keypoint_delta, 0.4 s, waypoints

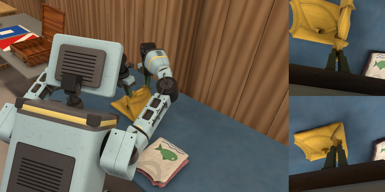R 38 709 1100, 1 97 -23, 72 -16 -67, 7. L -58 707 997, 24 97 3, 70 -16 -69, 8. Base. Camera 872, 2 58 81, 100 -3 0

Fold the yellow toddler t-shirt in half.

R502500498501499499495501505 L502500498495501505501499499 B499499500
